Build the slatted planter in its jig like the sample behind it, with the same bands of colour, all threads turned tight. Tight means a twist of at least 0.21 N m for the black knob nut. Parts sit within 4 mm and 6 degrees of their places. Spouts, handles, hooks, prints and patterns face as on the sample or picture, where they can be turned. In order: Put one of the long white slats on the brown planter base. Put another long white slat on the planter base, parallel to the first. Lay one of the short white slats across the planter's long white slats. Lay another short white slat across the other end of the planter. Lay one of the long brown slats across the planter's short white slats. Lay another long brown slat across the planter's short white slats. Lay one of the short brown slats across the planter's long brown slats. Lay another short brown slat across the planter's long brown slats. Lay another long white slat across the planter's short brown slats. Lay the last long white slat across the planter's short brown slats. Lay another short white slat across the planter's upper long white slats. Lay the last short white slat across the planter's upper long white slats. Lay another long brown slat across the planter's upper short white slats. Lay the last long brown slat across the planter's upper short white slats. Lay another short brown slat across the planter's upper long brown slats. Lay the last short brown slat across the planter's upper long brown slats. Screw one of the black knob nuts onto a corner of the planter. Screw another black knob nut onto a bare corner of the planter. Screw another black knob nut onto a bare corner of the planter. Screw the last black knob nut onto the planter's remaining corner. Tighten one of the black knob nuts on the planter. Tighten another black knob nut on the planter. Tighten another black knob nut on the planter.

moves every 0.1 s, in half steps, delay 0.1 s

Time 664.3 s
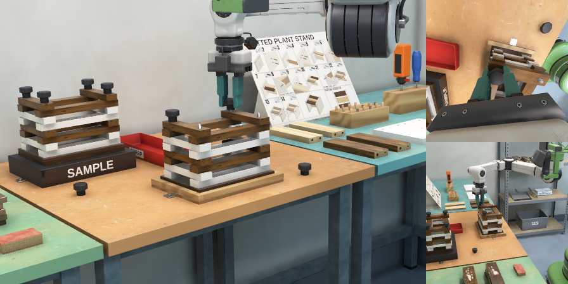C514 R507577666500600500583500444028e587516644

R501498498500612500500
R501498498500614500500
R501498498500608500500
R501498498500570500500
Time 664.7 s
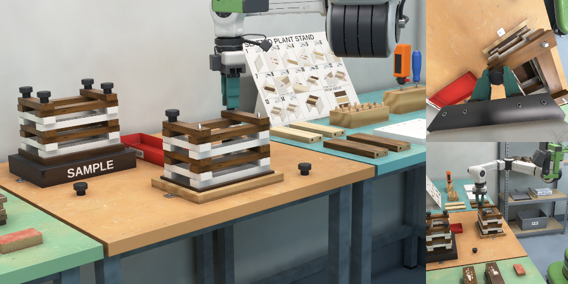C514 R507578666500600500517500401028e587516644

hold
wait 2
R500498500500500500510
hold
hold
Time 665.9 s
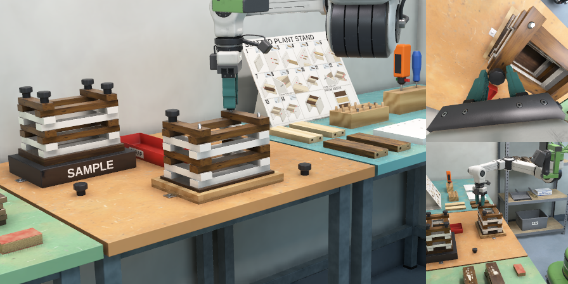C514 R507577666500600500486500401038e587515644

R498500499500430500500
R500500500500396500500
R500498500500386500500
R501498498500384500500
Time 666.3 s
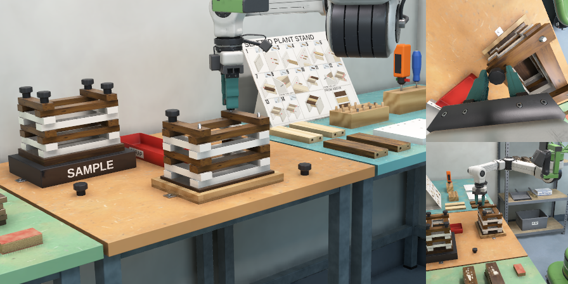C514 R507577666500600500528500404038e587515644

R501500498500382500500e497512501
R502500501500382500500
R500500500500384500500
R500498500500384500500
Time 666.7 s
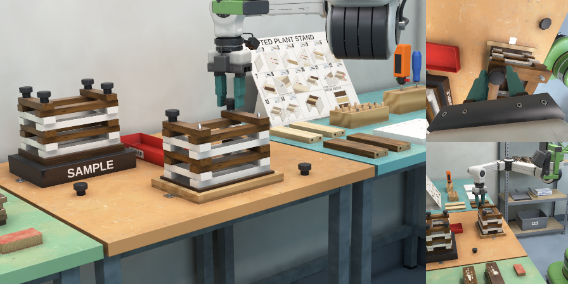C514 R507578666500600500590500456038e587517644

R501500498500382500500
R500500500500382500500
R500498500500384500500
R498498499500384500500
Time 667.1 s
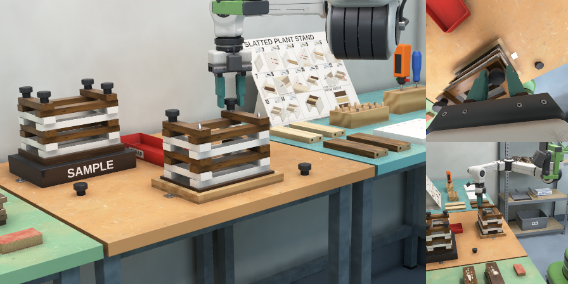C514 R507577666500600500593500538038e587518644

R500500500500384500500
R501500498500382500500
R500500500500382500500
R500498500500384500500
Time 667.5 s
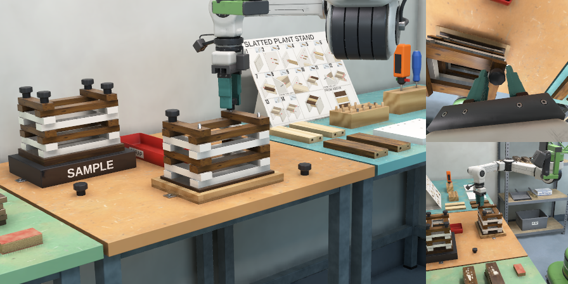C514 R507577666500600500535500594038e587518644

R500500500500384500500
R501500498500384500500
R500500500500382500500
R500498500500382500500
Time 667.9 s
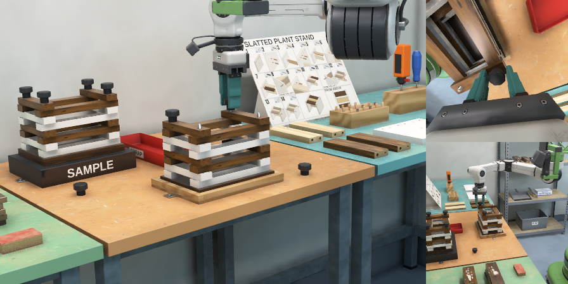C514 R507578666500600500454500589038e587519644

R500498500500384500500
R500500500500384500500
R500500500500382500500
R500500500500382500500
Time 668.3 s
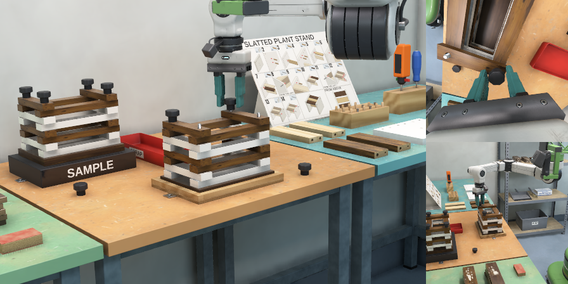C514 R507577666500600500403500525038e587519644

R501498498500384500500
R501498498500384500500
R500498500500384500500
R500500500500408500500
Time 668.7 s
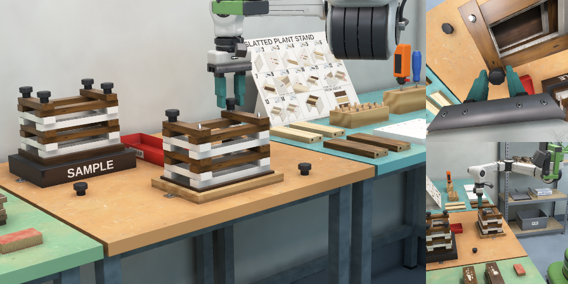C514 R507577666500600500417500445038e587519644

R500500500500452500500
hold
hold
R500500500500500500462
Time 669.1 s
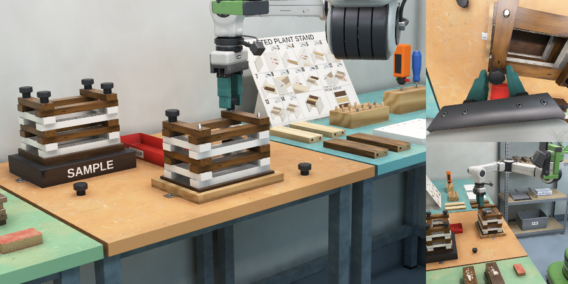C514 R507577666500600500446500416038e587519644

hold
hold
hold
hold
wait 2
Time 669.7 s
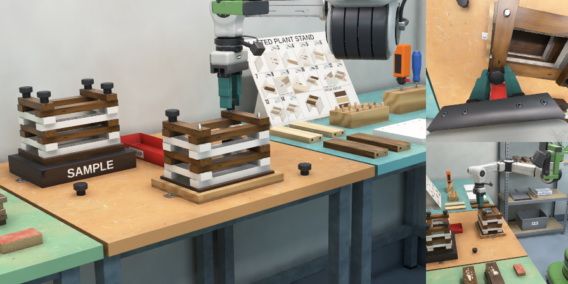C514 R507578666500600500446500416030e587519644

hold
R501498498500526500500e497506501
R501498498500570500500
R501498498500602500500
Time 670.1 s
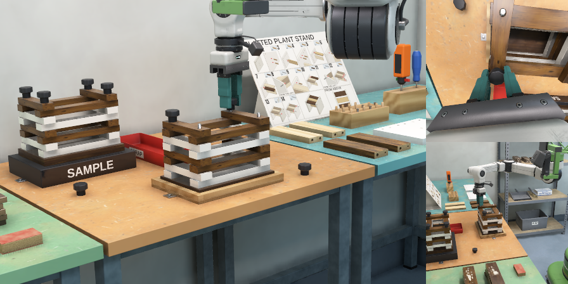C514 R507578666500600500436500423030e587520644

R501498498500614500500
R501498498500618500500
R501498498500618500500
R499498497500618500500
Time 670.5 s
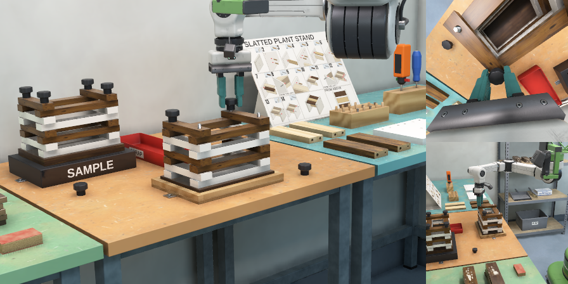C514 R507578666500600500400500493030e587519644

R499498497500618500500e497504501
R499498497500618500500
R498498499500616500500
R498498499500616500500
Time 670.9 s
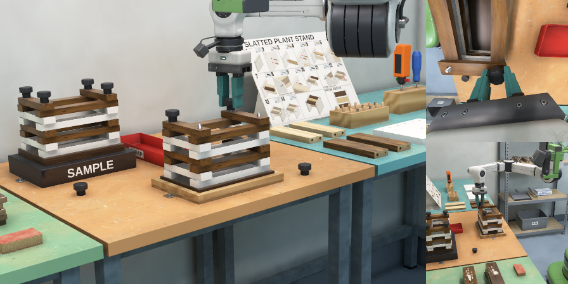C514 R507578666500600500428500570030e587520644

R498498499499618502500
R498498499499618502500
R498498499500616500500
R498498499500616500500
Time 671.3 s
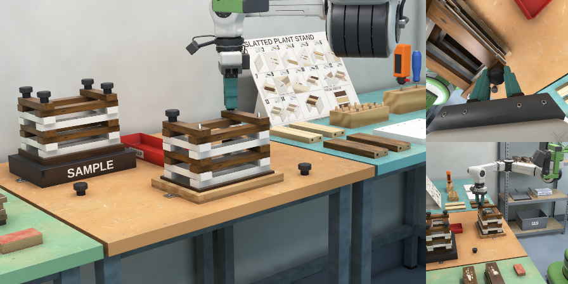C514 R508578666500600500504500600030e587519644

R498498499500618500500
R498498499500618500500
R498498499500616500500e500500500
R500496500500616500500
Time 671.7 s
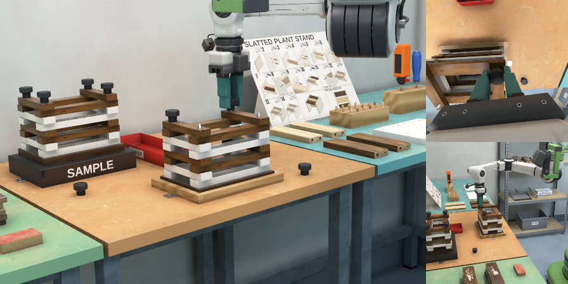C514 R507578666500600500577500564030e587518644

R500496500500618500500
R500496500500618500500
R500496500500618500500
R500496500500616500500e500500500
